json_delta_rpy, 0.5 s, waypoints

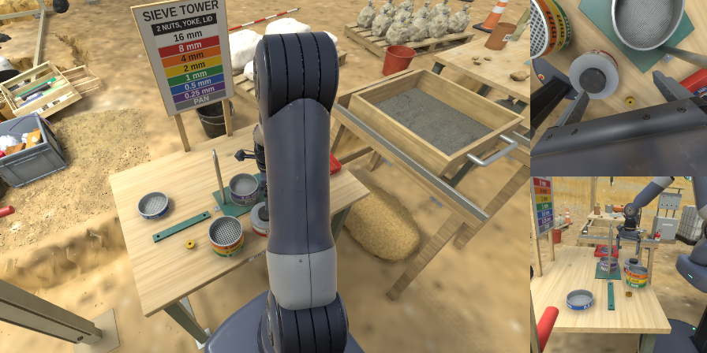R 431 -171 119, 0 0 -100, 85 -53 0, 110. Base. Camera 6 111 779, 55 -35 -76, -54 -84 0

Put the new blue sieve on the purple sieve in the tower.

{"arm": {"position": {"x": 14.9, "y": 165.2, "z": -5.0}, "rotation": {"roll": 0.3, "pitch": 0.1, "yaw": 0.0}}}
